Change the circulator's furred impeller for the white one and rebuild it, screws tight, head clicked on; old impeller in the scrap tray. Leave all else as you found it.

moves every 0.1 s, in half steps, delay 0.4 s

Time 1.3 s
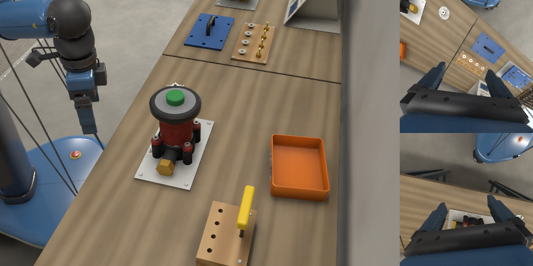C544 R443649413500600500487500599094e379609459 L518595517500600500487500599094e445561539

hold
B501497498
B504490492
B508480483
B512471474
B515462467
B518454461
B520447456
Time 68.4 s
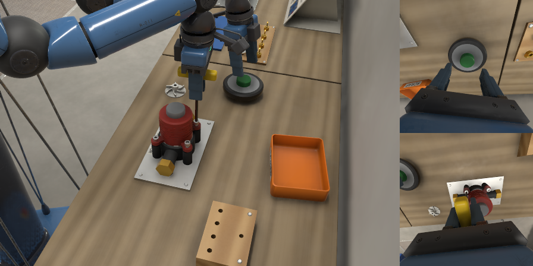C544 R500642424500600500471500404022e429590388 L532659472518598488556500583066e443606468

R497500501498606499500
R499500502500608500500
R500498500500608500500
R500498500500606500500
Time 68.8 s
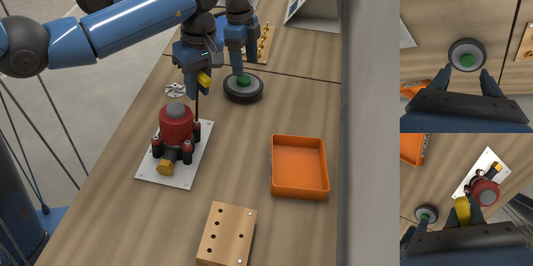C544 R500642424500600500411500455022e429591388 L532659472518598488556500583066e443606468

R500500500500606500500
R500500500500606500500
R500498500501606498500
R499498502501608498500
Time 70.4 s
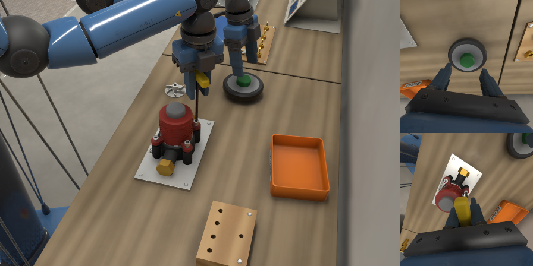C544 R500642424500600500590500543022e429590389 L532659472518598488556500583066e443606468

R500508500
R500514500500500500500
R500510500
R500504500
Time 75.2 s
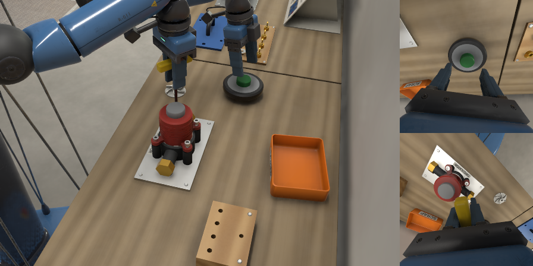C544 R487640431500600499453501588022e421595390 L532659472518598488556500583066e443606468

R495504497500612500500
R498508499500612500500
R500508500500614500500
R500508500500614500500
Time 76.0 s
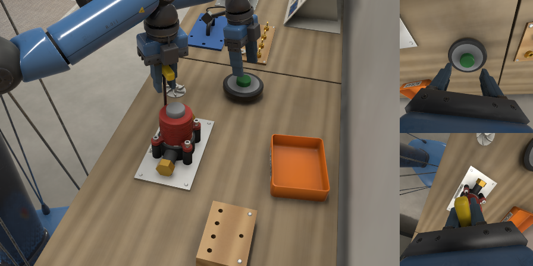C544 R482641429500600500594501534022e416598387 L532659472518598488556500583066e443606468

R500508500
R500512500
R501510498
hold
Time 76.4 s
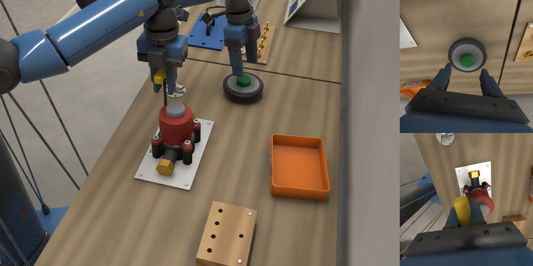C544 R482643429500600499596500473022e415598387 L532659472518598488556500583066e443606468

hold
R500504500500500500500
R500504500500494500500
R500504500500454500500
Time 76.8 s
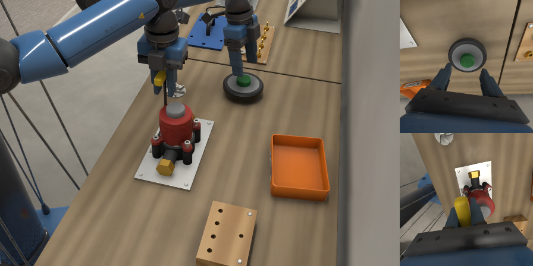C544 R482644429500600500596500473022e415598387 L532658472518598488556500583066e443606468

R500504500500412500500
R500504500500394500500
R501504498500390500500
R501504498500390500500
R501504498500390500500
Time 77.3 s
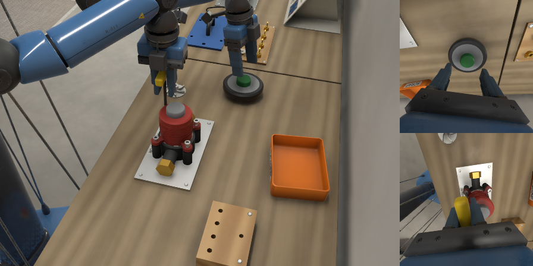C544 R482644429500600500599500487022e415598387 L532659472518598488556500583066e443606468

R500504500500390500500
R500504500500390500500
R500504500500390500500
R501504498500390500500
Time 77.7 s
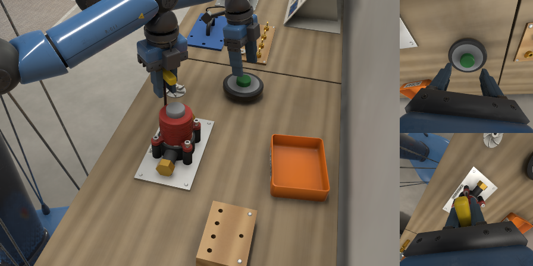C544 R482644429500600500578500563022e415598387 L532658472518598488556500583066e443606468

R503504499500390500500
R502504501500390500500
R500504500501390498500
R500504500501388498500
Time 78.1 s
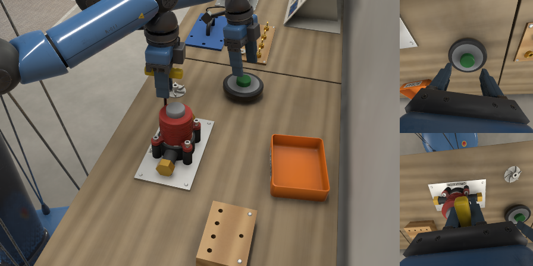C544 R482644429500600500507500600022e415598387 L532658472518598488556500583066e443606468

R502504501500388500500
R502504501500390500500
R502504501500390500500
R502504501503390499500
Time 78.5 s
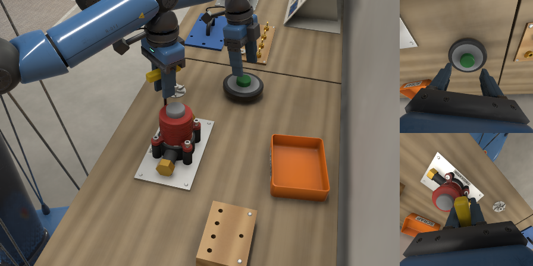C544 R482644429500600499432500573022e415598387 L532658472518598488556500583066e443606468

R500504500503390499500
R500504500500390500500
R502504501500390500500
R502504501500390500500
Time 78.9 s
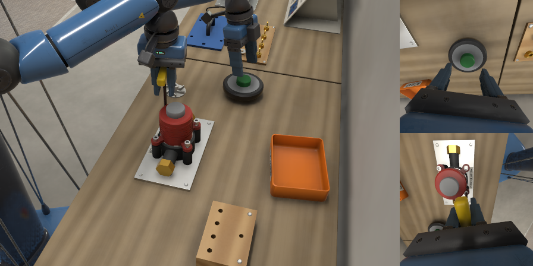C544 R482644429500600499400500499022e416598387 L532658472518598488556500583066e443606468

R500504500500390500500
R500502500502390501500
R500502500502390501500
R500500500500398500500
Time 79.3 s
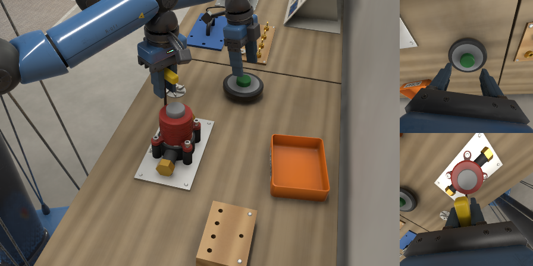C544 R482644429500600499433499426022e415598387 L532658472518598488556500583066e443606468

R500494500500440500500
R500486500500492500500
R500488500500546500500
R500494500500586500500
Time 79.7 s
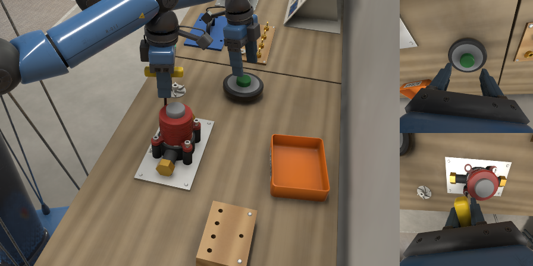C544 R482644429500600500509500400022e415598387 L532659472518598488556500583066e443606468

R500498500500604500500
R500498500500606500500
R498500499498606499500
R498500499498606499500
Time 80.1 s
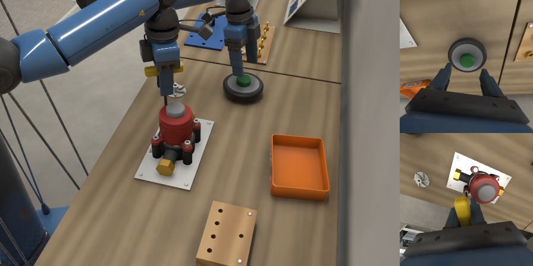C544 R482643429500600500527500404022e416598387 L532659472518598488556500583066e443606468

R499500502500606500500
R500498500500606500500
R500498500500608500500
R500498500500608500500
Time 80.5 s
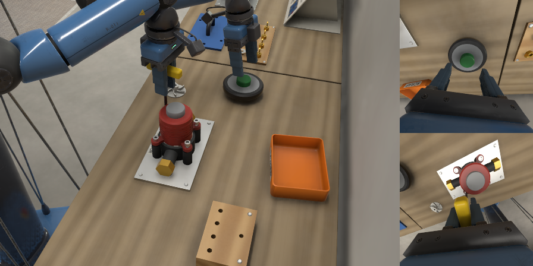C544 R482643428500600500444500417022e416598387 L532659472518598488556500583066e443606468

R498500499500606500500
R498500499500606500500
R499500502498606499500
R499498502498608499500
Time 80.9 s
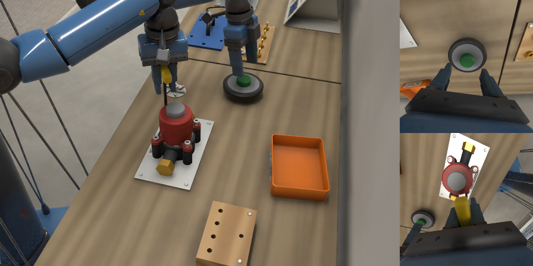C544 R482642429500600500401500484022e416598387 L532659472518598488556500583066e443606468

R500498500500608500500
R500500500500606500500
R500500500500606500500
R500498500501606498500
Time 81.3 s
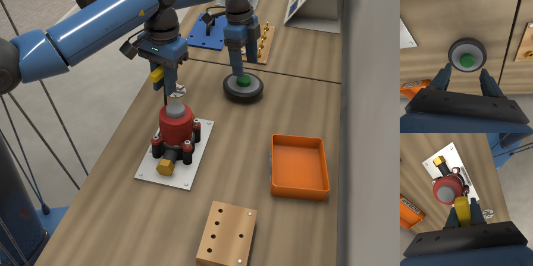C544 R482643429500600499421500561022e416598387 L532659472518598488556500583066e443606468

R500498500501606498500
R500500500500608500500
R500500500500608500500
R500498500500606500500
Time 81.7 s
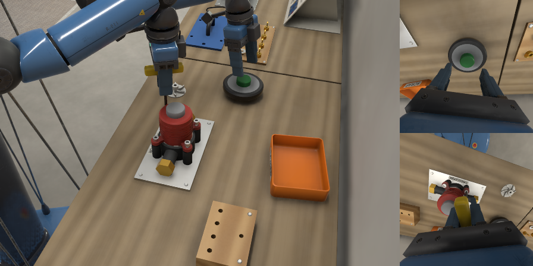C544 R482643429500600499490500599022e416598387 L532659472518598488556500583066e443606468

R500498500500606500500
R500498500500608500500
R498500499500606500500
R498500499498598499500
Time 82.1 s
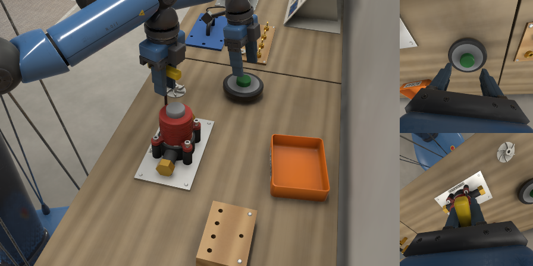C544 R482643429500600500566500575022e416598387 L532659472518598488556500583066e443606468

R500500500498562499500
R500502500500522500500
R500508500
R500514500
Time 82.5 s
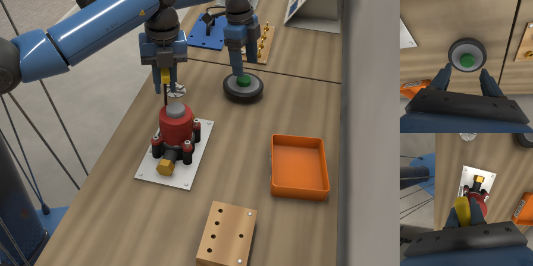C544 R482643429500600500600500505022e416598387 L532659472518598488556500583066e443606468

R500510500
R500504500
hold
hold
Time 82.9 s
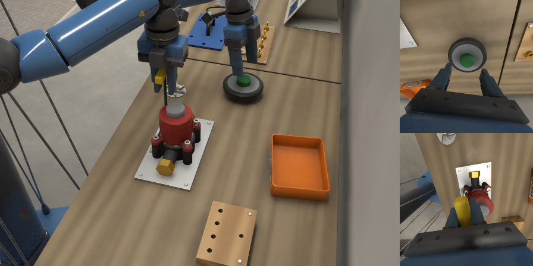C544 R482643429500600500597500477022e416598387 L532659472518598488556500583066e443606468

R500504500500454500500
R500504500500410500500
R500504500500394500500
R500504500500390500500
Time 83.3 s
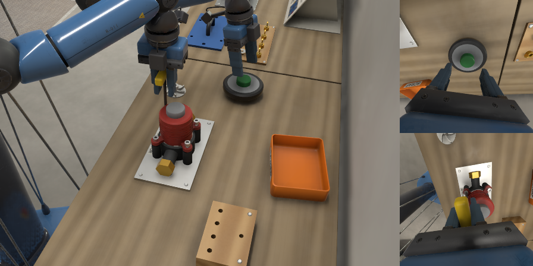C544 R482644429500600500597500477022e416598387 L532659472518598488556500583066e443606468

R500504500500390500500
R501504498500390500500
R501504498500392500500
R501504498500392500500
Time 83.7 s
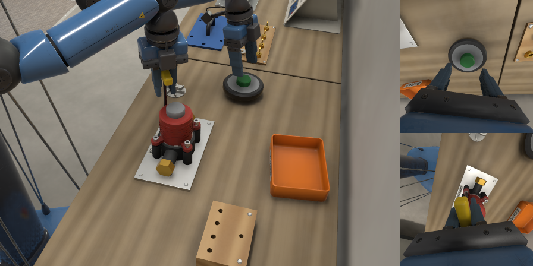C544 R482644429500600499592500539022e416598387 L532659472518598488556500583066e443606468

R501504498501390498500
R501504498501390498500
R500504500500392500500
R502504501500392500500
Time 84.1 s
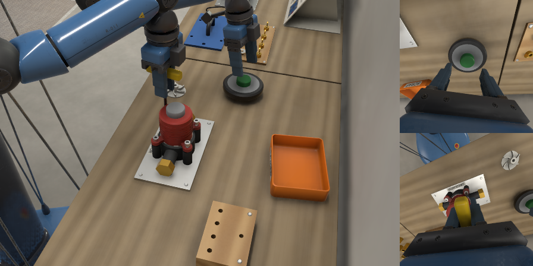C544 R482644429500600500534501594022e416598387 L532659472518598488556500583066e443606468

R502504501500390500500
R502504501501390498500
R500504500501392498500
R502504501501390498500
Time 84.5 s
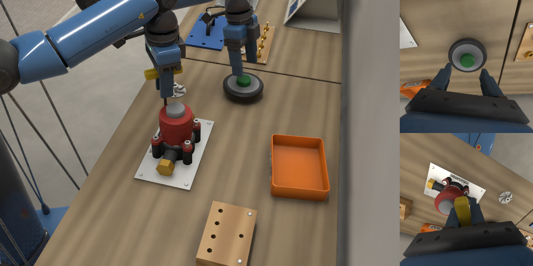C544 R482644429500600500464500593022e415598387 L532658472518598488556500583066e443606468

R502504501500390500500
R502504501500390500500
R502504501501392498500
R500504500503392499500
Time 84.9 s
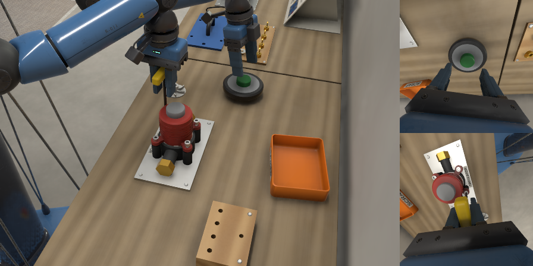C544 R482644428500600500404500528022e415598387 L532658472518598488556500583066e443606468

R500504500502390501500
R500504500500390500500
R500504500500392500500
R500502500500392500500
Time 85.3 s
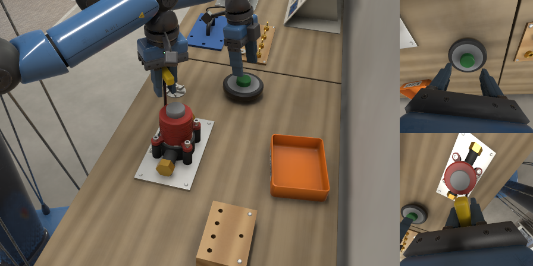C544 R482644429500600499409499458022e415598387 L532659472518598488556500583066e443606468

R500502500500390500500
R500500500500398500500
R500494500500440500500
R500486500500492500500
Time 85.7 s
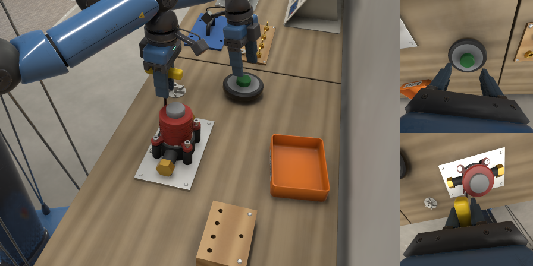C544 R482644429500600499479499402022e415598387 L532659472518598488556500583066e443606468

R500488500500548500500
R500494500500588500500
R500498500500604500500
R500498500500606500500
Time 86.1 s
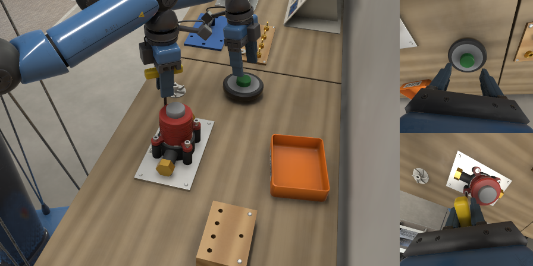C544 R482643429500600499535499406022e415598387 L532659472518598488556500583066e443606468

R498500499500606500500
R498500499500606500500
R500500500498606499500
R500498500498606499500
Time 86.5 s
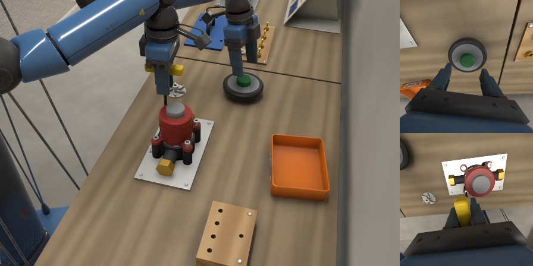C544 R482642429500600500471500404022e416598387 L532659472518598488556500583066e443606468

R499498502500608500500
R499500502500608500500
R500500500500606500500
R498498499500606500500
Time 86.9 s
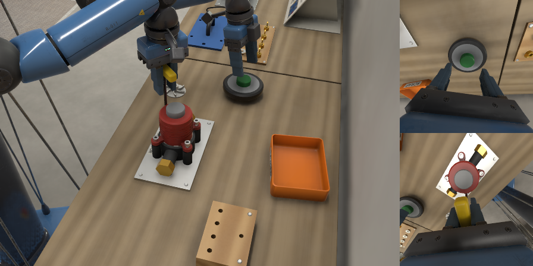C544 R482642428500600500416500446022e416598387 L532659472518598488556500583066e443606468

R498498499500606500500
R500500500500606500500
R500500500500608500500
R500498500500608500500
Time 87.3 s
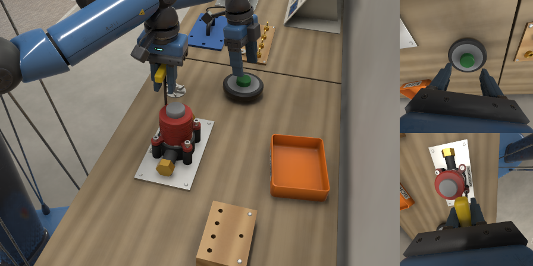C544 R482642429500600500406500534022e416598387 L532659472518598488556500583066e443606468

R500498500498606499500
R500500500498606499500
R499500502501606498500
R500498500501606498500
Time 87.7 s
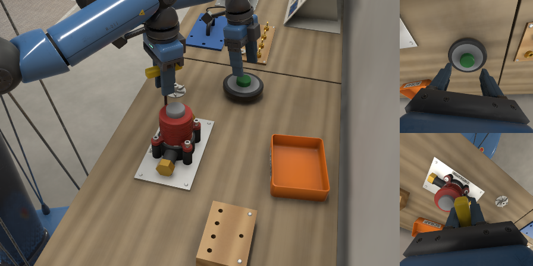C544 R482642429500600500460500592022e416598387 L532659472518598488556500583066e443606468

R500498500500608500500
R500500500500608500500
R500500500500606500500
R498498499500606500500
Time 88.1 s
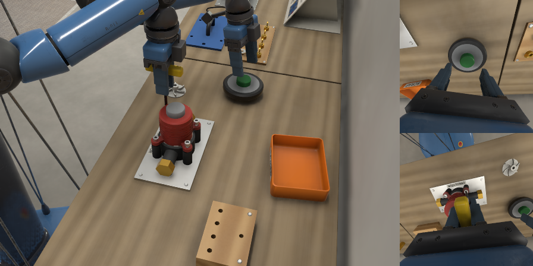C544 R482642429500600500539500592022e416598387 L532659472518598488556500583066e443606468

R500498500500608500500
R500500500500600500500
R500500500500562500500
R498502499
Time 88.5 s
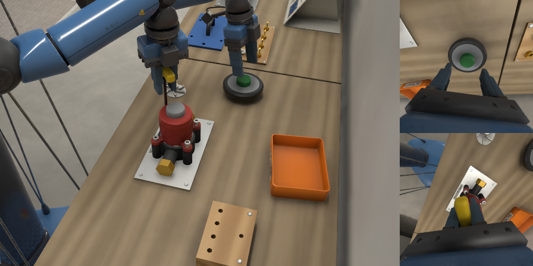C544 R482642429500600500594500535022e416598387 L532659472518598488556500583066e443606468

R498508499
R500514500
R500510500
R500504500
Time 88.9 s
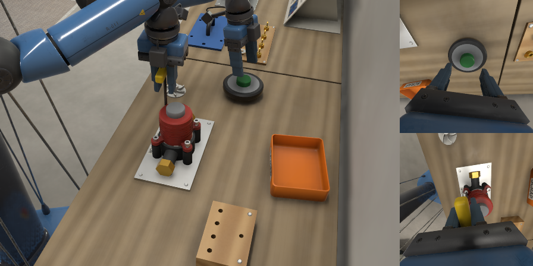C544 R482642429500600500597500477022e416598387 L532659472518598488556500583066e443606468

hold
hold
R500504500500456500500
R500504500500410500500
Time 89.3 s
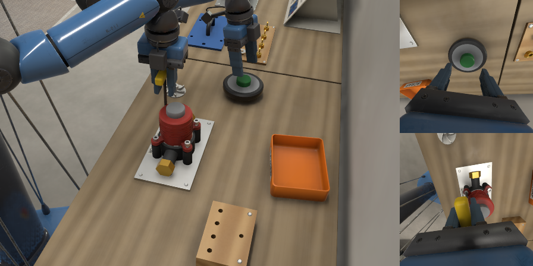C544 R482644429500600500597500477022e416598387 L532658472518598488556500583066e443606468

R500504500500392500500
R500504500500390500500
R500504500500392500500
R500504500500392500500
R500504500500390500500
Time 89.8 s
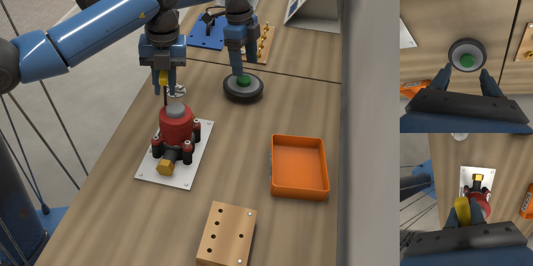C544 R482644429500600500600500510022e416598387 L532659472518598488556500583066e443606468

R500504500500390500500
R501504498500390500500
R501504498501390498500
R501504498501392498500
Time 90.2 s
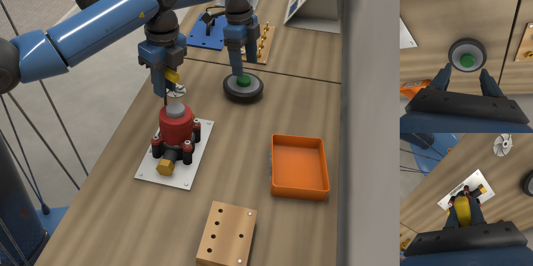C544 R482644429500600499561501579022e416598387 L532659472518598488556500583066e443606468

R502504501500392500500
R502504501500390500500
R502504501500390500500
R500504500501392498500
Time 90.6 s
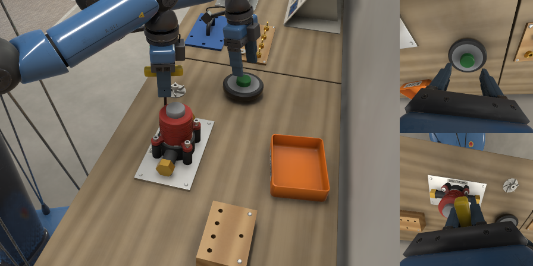C544 R482644429500600500483500599022e415598387 L532659472518598488556500583066e443606468

R500504500501390498500
R502504501500390500500
R502504501500392500500
R502504501500392500500
